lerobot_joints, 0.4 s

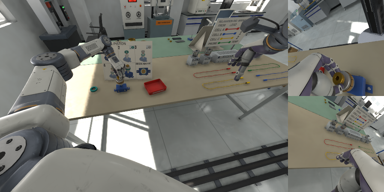R joints 88 41 -57 101 -117 99 -131, 594 -196 1137, 0 0 -100, 100 0 0, 96, tips 15 -12 123, 21 106 124, 4 106 125, -13 107 122, -28 104 102. L joints 90 51 -95 52 128 -97 -107, 572 401 945, 0 0 -100, 32 95 0, 22, tips 15 -28 123, 24 -67 125, 5 -65 124, -10 -40 64, -21 -39 57. Torso joints 663. Head 22 49. Camera 124 28 1372, 61 25 -75, 37 -93 0
{"right_j1.pos": 87.8, "right_j2.pos": 41.3, "right_j3.pos": -56.7, "right_j4.pos": 100.7, "right_j5.pos": -117.3, "right_j6.pos": 99.4, "right_j7.pos": -131.4, "right_grip.pos": 100, "right_thumb_x.pos": 14.9, "right_thumb_y.pos": -12.0, "right_thumb_z.pos": 123.1, "right_index_x.pos": 21.1, "right_index_y.pos": 105.6, "right_index_z.pos": 124.2, "right_middle_x.pos": 4.0, "right_middle_y.pos": 106.3, "right_middle_z.pos": 125.3, "right_ring_x.pos": -12.5, "right_ring_y.pos": 106.7, "right_ring_z.pos": 121.6, "right_little_x.pos": -28.1, "right_little_y.pos": 104.4, "right_little_z.pos": 102.2, "left_j1.pos": 89.9, "left_j2.pos": 51.3, "left_j3.pos": -94.7, "left_j4.pos": 51.8, "left_j5.pos": 128.2, "left_j6.pos": -97.5, "left_j7.pos": -107.0, "left_grip.pos": 23, "left_thumb_x.pos": 14.7, "left_thumb_y.pos": -28.4, "left_thumb_z.pos": 123.3, "left_index_x.pos": 23.6, "left_index_y.pos": -66.6, "left_index_z.pos": 124.6, "left_middle_x.pos": 5.4, "left_middle_y.pos": -64.8, "left_middle_z.pos": 124.2, "left_ring_x.pos": -9.9, "left_ring_y.pos": -40.1, "left_ring_z.pos": 63.6, "left_little_x.pos": -20.9, "left_little_y.pos": -38.8, "left_little_z.pos": 57.4, "t1.pos": 662.9, "pan.pos": 21.9, "tilt.pos": 48.8}

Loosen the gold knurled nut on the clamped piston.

{"right_j1.pos": 87.5, "right_j2.pos": 41.5, "right_j3.pos": -56.8, "right_j4.pos": 101.0, "right_j5.pos": -117.4, "right_j6.pos": 99.2, "right_j7.pos": -131.3, "right_grip.pos": 100, "right_thumb_x.pos": 14.9, "right_thumb_y.pos": -12.0, "right_thumb_z.pos": 123.1, "right_index_x.pos": 21.1, "right_index_y.pos": 105.6, "right_index_z.pos": 124.3, "right_middle_x.pos": 3.9, "right_middle_y.pos": 106.3, "right_middle_z.pos": 125.3, "right_ring_x.pos": -12.6, "right_ring_y.pos": 106.7, "right_ring_z.pos": 121.6, "right_little_x.pos": -28.2, "right_little_y.pos": 104.3, "right_little_z.pos": 102.2, "left_j1.pos": 91.5, "left_j2.pos": 69.7, "left_j3.pos": -96.1, "left_j4.pos": 80.8, "left_j5.pos": 120.0, "left_j6.pos": -60.8, "left_j7.pos": -53.5, "left_grip.pos": 8, "left_thumb_x.pos": 17.2, "left_thumb_y.pos": -49.4, "left_thumb_z.pos": 116.8, "left_index_x.pos": 22.7, "left_index_y.pos": -57.2, "left_index_z.pos": 122.3, "left_middle_x.pos": 6.0, "left_middle_y.pos": -55.3, "left_middle_z.pos": 121.2, "left_ring_x.pos": -9.8, "left_ring_y.pos": -40.1, "left_ring_z.pos": 58.7, "left_little_x.pos": -20.7, "left_little_y.pos": -39.3, "left_little_z.pos": 53.8, "t1.pos": 665.4, "pan.pos": 21.9, "tilt.pos": 48.8}
